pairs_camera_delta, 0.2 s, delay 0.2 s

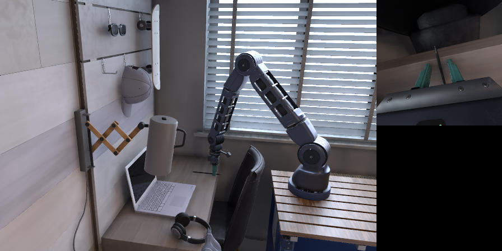R 164 290 1867, -1 95 30, -19 30 -94, 40. Camera 1612, 1 -95 -31

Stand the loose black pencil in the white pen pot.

position x=-2 y=+7 z=+3 rotation rx=+0.0 ry=+0.3 rz=+0.1
